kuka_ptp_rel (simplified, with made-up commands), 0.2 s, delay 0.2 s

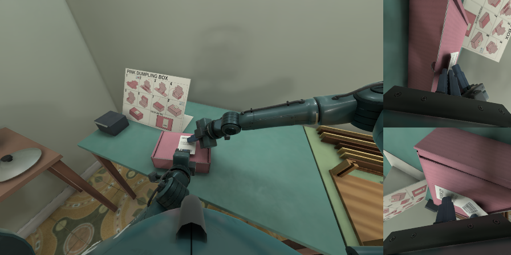R joints 97 31 -119 104 77 -19 151, 493 5 94, 30 64 -70, -85 -16 -51, 0. L joints 3 9 -50 127 -35 -74 132, 419 22 94, 90 -11 -43, 43 -5 90, 3. Torso joints 375. Base. Head 0 42. Camera 113 0 509, 74 0 -67, 0 -100 0

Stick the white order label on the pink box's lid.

R: PTP_REL {A1 -0.06, A2 0.05, A3 -0.04, A4 -0.03, A5 0.23, A6 0.11, A7 -0.17}
R: GRIP(0.2)
L: PTP_REL {A1 2.23, A2 7.74, A3 7.29, A4 4.97, A5 16.90, A6 -1.30, A7 -5.48}
L: GRIP(40.0)
SET_torso({t1 1.0})
